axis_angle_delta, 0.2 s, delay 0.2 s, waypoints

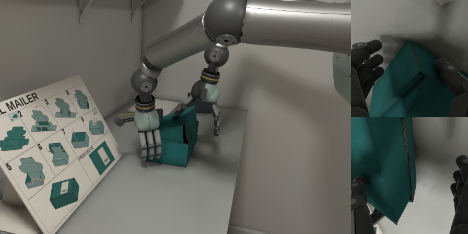R 522 -38 976, 18 1 -98, -98 -4 -18, 126, tips 0 -76 145, 23 73 147, 0 73 147, -23 73 147. L 660 60 903, 1 -23 -97, 56 -80 20, 78, tips 0 48 144, 23 -47 147, 0 -47 147, -23 -48 147. Base. Camera 357 907 1325, 23 -91 -33, -96 -27 7

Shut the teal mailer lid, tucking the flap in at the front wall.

right position: -1.5 0.0 -3.2; rotation: -0.06 1.00 -0.01 9.4; thumb: 0.0 0.2 0.0; index: 0.0 -0.1 0.0; middle: 0.0 0.0 0.0; ring: 0.0 0.0 0.0
left position: 0.0 0.1 0.0; rotation: -0.31 -0.11 -0.94 0.2; gripper: 7.8; thumb: 0.0 0.1 0.1; index: 0.0 0.0 0.0; middle: 0.0 0.0 0.0; ring: 0.0 0.0 0.0
base: 0.0 0.0 0.0
